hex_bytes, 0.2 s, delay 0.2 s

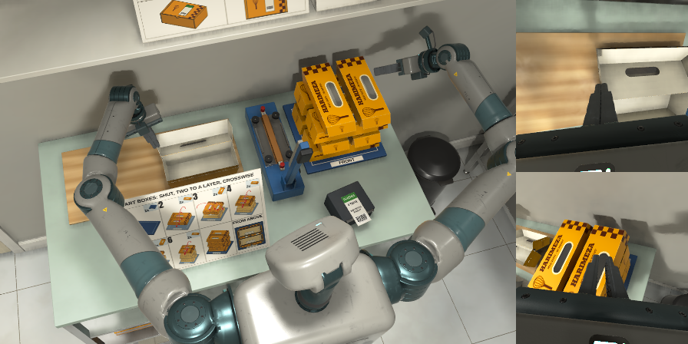R 431 1264 1057, -55 73 40, 81 34 49, 14. L -292 1463 894, 20 98 2, 90 -19 38, 0. Base. Camera 1578, 3 88 48, 100 -3 0

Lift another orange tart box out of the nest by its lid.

800800800800800800E42800800800800800800D3F800800800
